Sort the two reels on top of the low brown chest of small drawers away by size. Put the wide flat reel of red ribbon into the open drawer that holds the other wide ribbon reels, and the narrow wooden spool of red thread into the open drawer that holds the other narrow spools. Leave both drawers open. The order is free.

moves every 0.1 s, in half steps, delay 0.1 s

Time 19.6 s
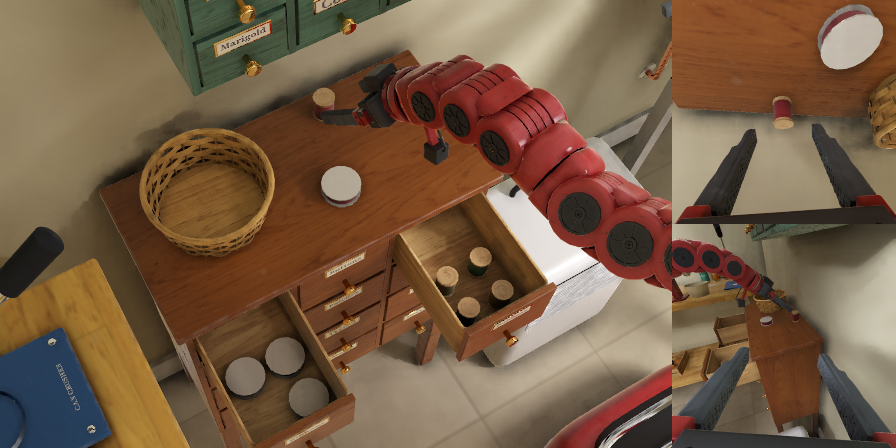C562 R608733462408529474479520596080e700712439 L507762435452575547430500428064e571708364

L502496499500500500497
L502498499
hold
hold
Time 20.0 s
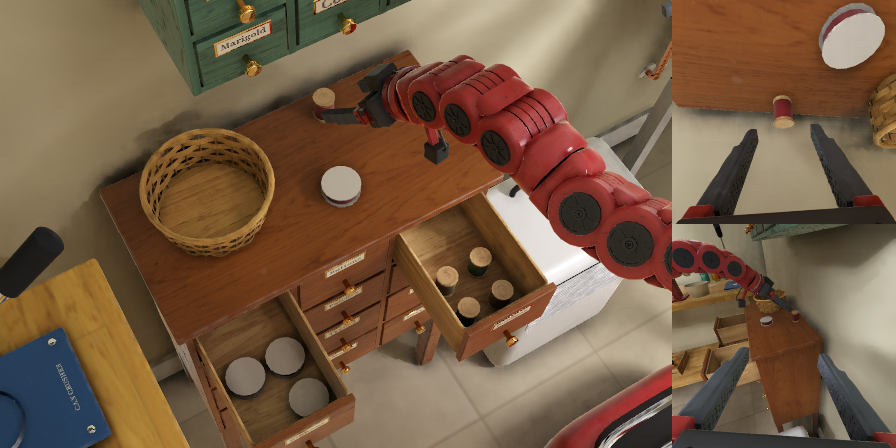C562 R608733462408529474479520596080e700712439 L507762436452574547430500428061e571708365

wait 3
L501494497
hold
hold
L501496497
hold
hold
L495506504
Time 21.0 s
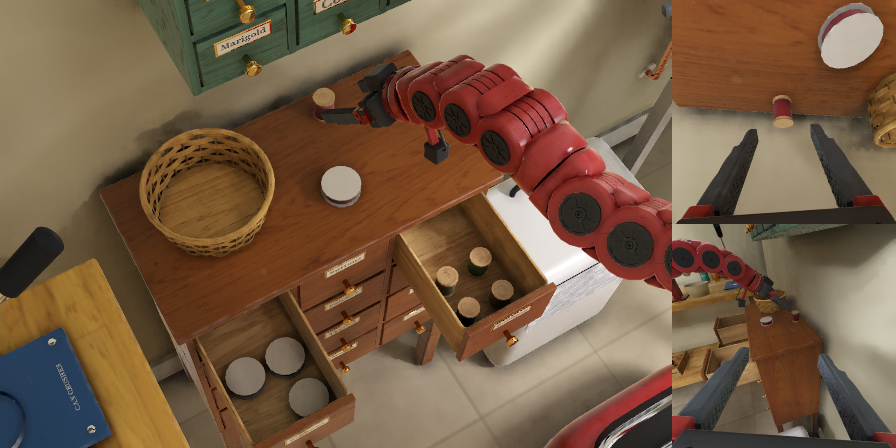C562 R608733462408529474479520596080e700712439 L507761435452574547430500428061e571708364

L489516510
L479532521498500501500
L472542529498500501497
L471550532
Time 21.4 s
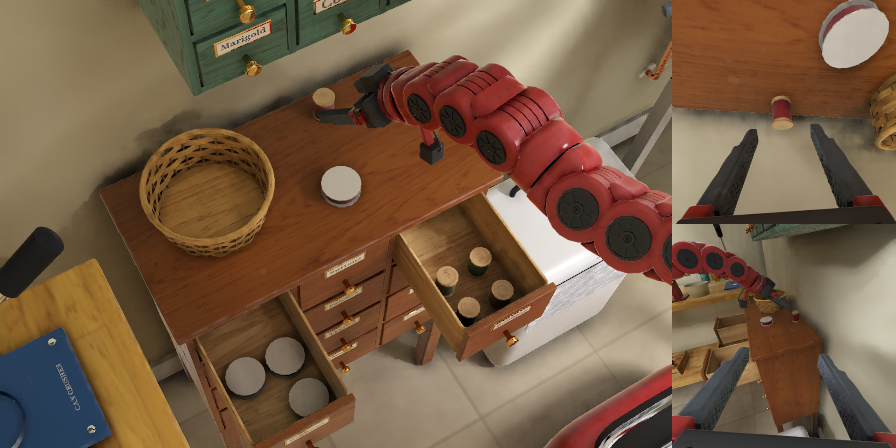C562 R608733462408529474479520596080e700712439 L505763437452574547430500428061e571708367

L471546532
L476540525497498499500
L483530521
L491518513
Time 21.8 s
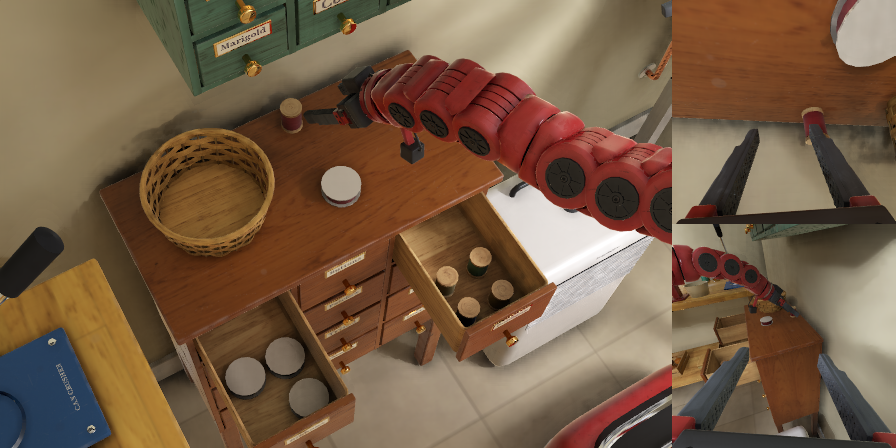C562 R607733462408529474479520596080e700712439 L500771441452575547430500428058e569707378

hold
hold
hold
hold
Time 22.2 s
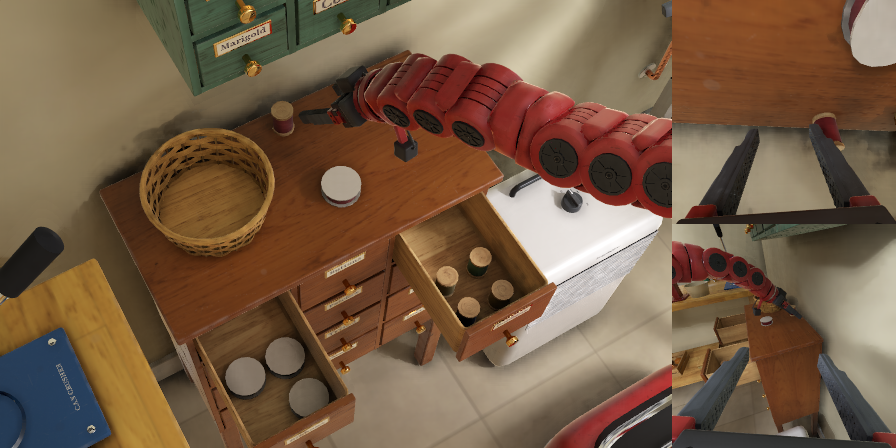C562 R608733462408529474479520596080e700712439 L498774443453575546431500428058e568706383

L508488489501500502497
L515478480503502501497
L517466465503504501500
L510458455504508503500
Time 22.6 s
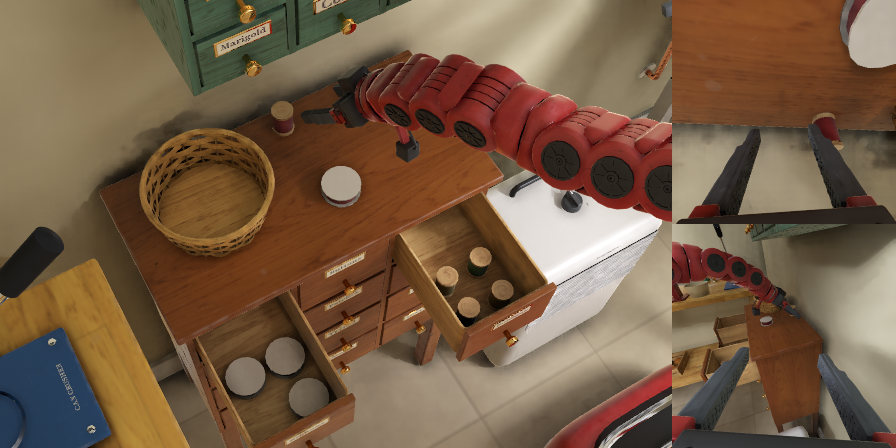C562 R608733462408529474479520596080e700712439 L499773442452575545431500428055e569707381

L489460448503510501500
L465468444503512501500
L447476454502512499500
L439486465502510499500
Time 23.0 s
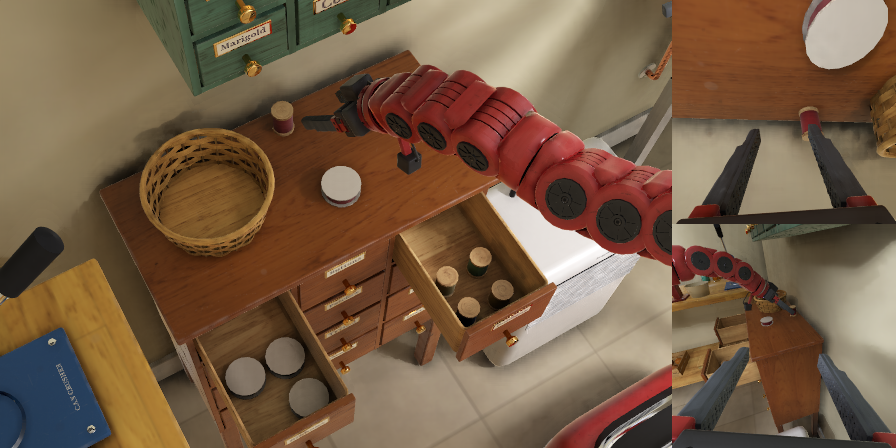C562 R608733461408529474479520596080e700712439 L498767435453574548428499431055e568708370

L443504487
L452522505500504500500
L462528527
L472536529
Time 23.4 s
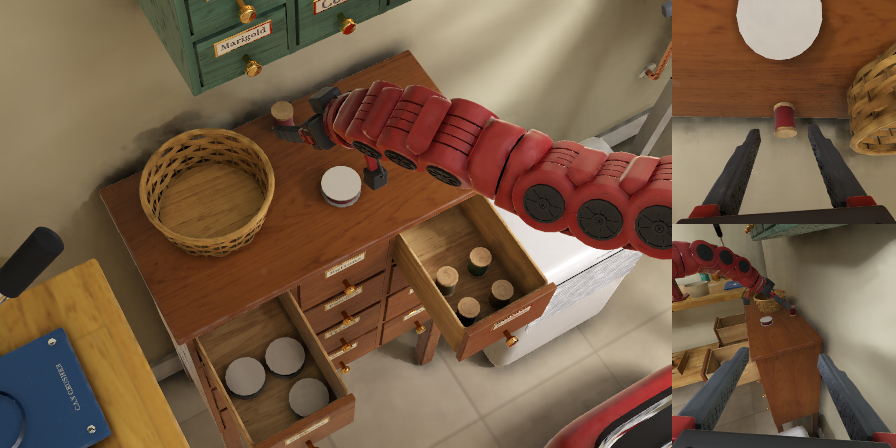C562 R607733462408529474479520596080e700712439 L489767432456574551425501434055e561705371

L479536525497498499500e450456557
L484524523496500502500e447454538
L491510513e457460522
L495496509e472470511
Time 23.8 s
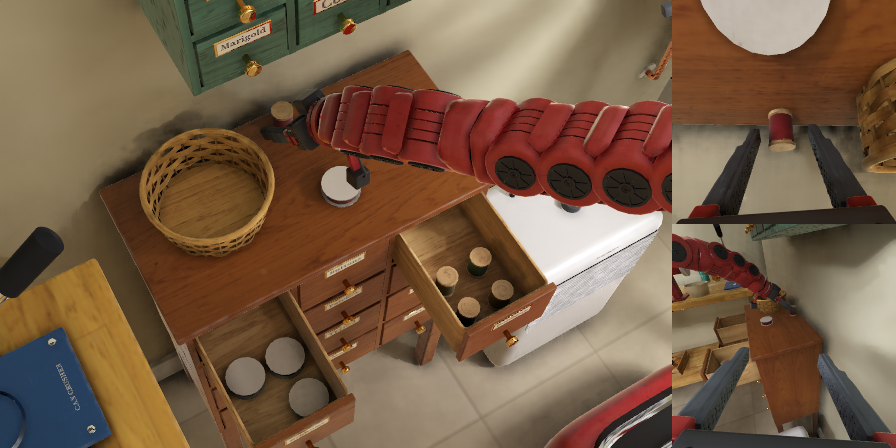C562 R607733462408529474479520596080e700712439 L484774436456574551425501434055e554700379

Le486482507
hold
R502498499 L504494498
hold
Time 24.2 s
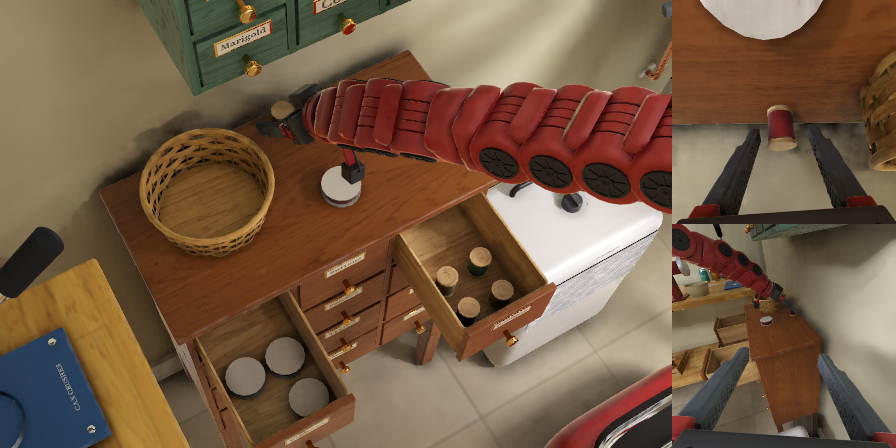C562 R608733462408529474479520596080e700712439 L483774437456574550424499435055e551697380

L505496497500502500460
L505496497500502500460
L505496497500500500460
R501496497 L504494498500500500465
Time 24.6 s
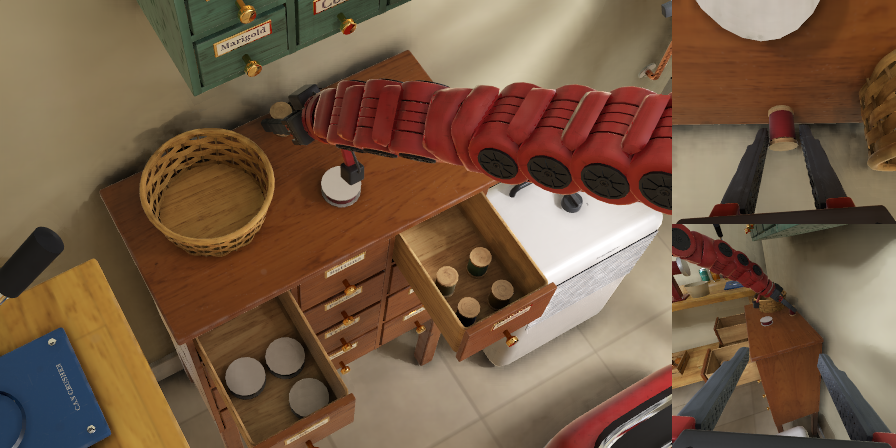C562 R608733462408529474479520596080e700712439 L483774437456574550424499435031e550697380

hold
hold
R502498499 L505494497
L509488496504498498500
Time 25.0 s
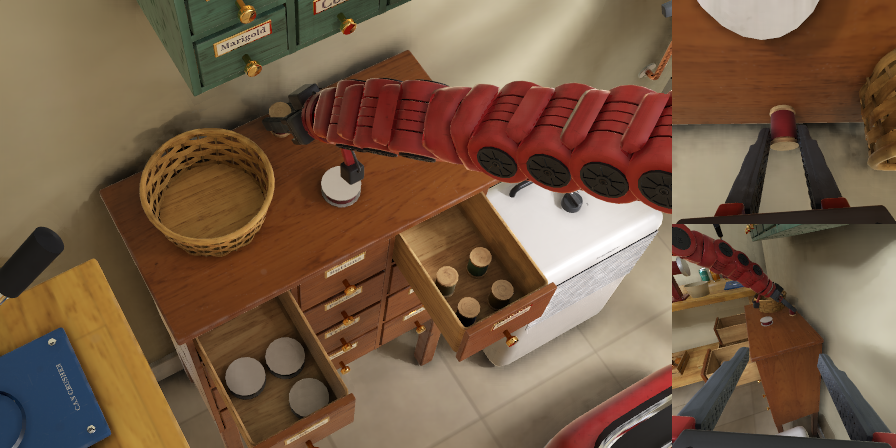C562 R607733461408529474479520596080e700712439 L483774437456574550424499435031e550696380

L516476488
L528464476e556554460
L542450467e561548442
L561448460503504501500
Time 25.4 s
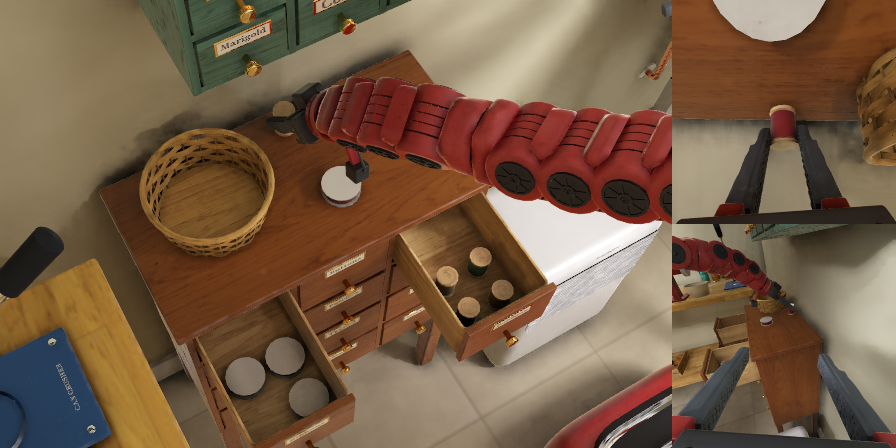C562 R607733462408529474479520596080e700712439 L486771435457575550425501434031e555702378

L582456454503508501500e554536404
L600466450502510499500
L619478444499512498500
L630482438496512497500
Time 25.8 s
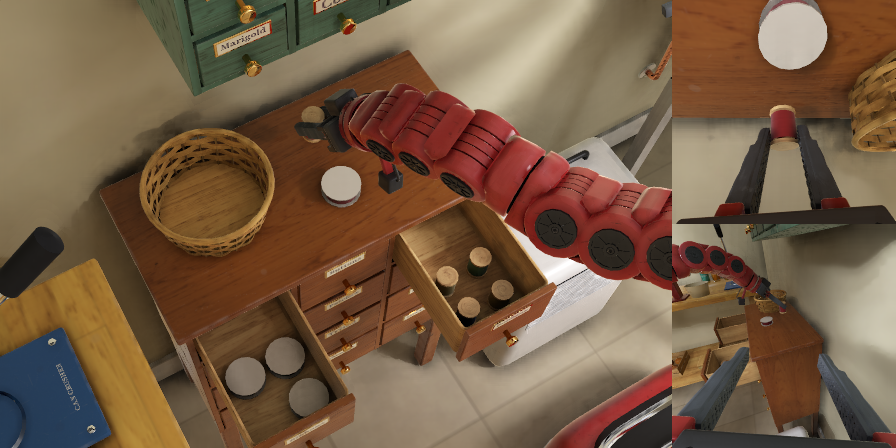C562 R607733462408529474479520596080e700711439 L497764428457574551424500435031e565708364

L635490430498512496500
L633496422497512495500
L629500413499512494500
L625504410499512494500
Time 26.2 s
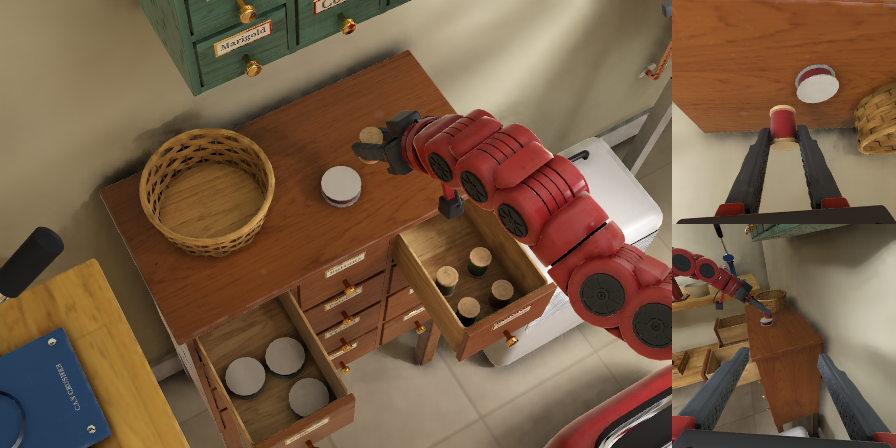C562 R608733462408529474479520596080e700712439 L518762418460575552420499440031e574712345

R501498497 L624506406499512494500
L619510406498512496500
L612524414497512495500
L600542426497512495500
